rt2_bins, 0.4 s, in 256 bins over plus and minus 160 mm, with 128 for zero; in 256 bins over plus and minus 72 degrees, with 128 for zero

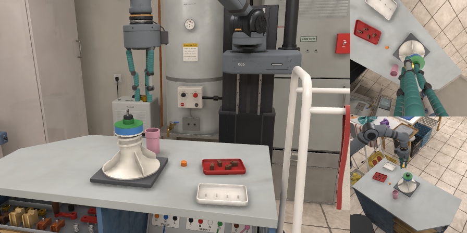R 559 -281 250, 0 0 -100, 99 -10 0, 28. Camera 1385 13 436, -93 -23 -28, -24 97 -2

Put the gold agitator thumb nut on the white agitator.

0 123 86 115 128 128 136 208
